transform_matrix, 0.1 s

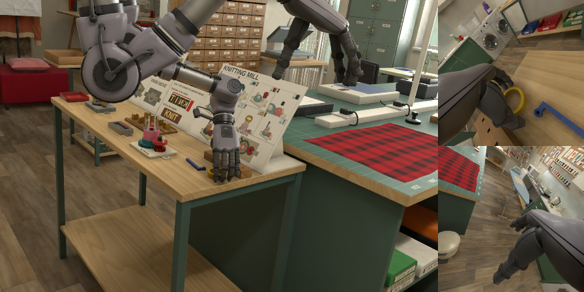R 429 -279 389, 1 0 -100, 100 -1 1, 96, tips 15 -12 123, 26 105 124, 5 106 125, -16 106 122, -40 102 103. L 359 159 16, 0 1 -100, 0 100 1, 74, tips 15 -2 124, 25 -91 125, 5 -91 125, -15 -92 122, -37 -91 108. Base. Camera 168 -951 496, 16 93 -33, 99 -13 9
right matrix: 0.005 1.000 0.011 0.429 1.000 -0.005 0.000 -0.279 0.000 0.011 -1.000 0.389; gripper: 0.096; thumb: 0.015 -0.012 0.123; index: 0.026 0.105 0.124; middle: 0.005 0.106 0.125; ring: -0.016 0.106 0.122; little: -0.040 0.102 0.103
left matrix: -1.000 0.004 0.001 0.359 0.004 1.000 0.008 0.159 -0.001 0.008 -1.000 0.016; gripper: 0.074; thumb: 0.015 -0.002 0.124; index: 0.025 -0.091 0.125; middle: 0.005 -0.091 0.125; ring: -0.015 -0.092 0.122; little: -0.037 -0.091 0.108
base: 0.000 0.000 0.000

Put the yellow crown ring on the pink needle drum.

left matrix: -1.000 0.006 0.003 0.359 0.006 1.000 0.007 0.159 -0.003 0.007 -1.000 0.016; gripper: 0.069; thumb: 0.015 -0.006 0.124; index: 0.025 -0.088 0.125; middle: 0.005 -0.088 0.125; ring: -0.015 -0.089 0.122; little: -0.037 -0.088 0.109
